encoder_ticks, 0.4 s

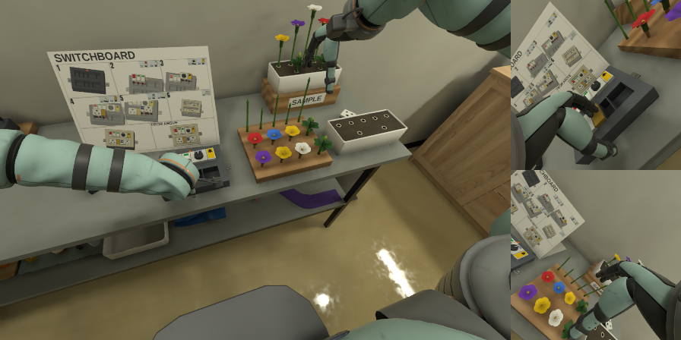R joints 84 88 -51 119 -128 95 -155, 485 -278 326, 0 0 -100, 100 0 0, 81, tips 13 -10 103, 18 89 104, 3 90 105. L joints 97 35 -103 108 66 -82 136, 485 26 54, 2 0 -100, -100 -1 -2, 59, tips 12 -4 105, 18 -76 105, 3 -75 104. Torso joints 235. Base. Camera 135 -26 551, 56 -21 -80, -30 -95 4
3006,3054,1470,3398,594,3131,283,81,13,-10,103,18,89,104,3,90,105,3148,2443,870,3274,2801,1115,3592,59,12,-4,105,18,-76,105,3,-75,104,235,0,0,2048

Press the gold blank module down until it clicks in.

3008,3047,1467,3388,593,3132,278,81,13,-10,103,18,89,104,3,90,105,3130,2431,865,3249,2793,1130,3578,58,12,-3,105,18,-74,105,4,-75,105,234,0,0,2048
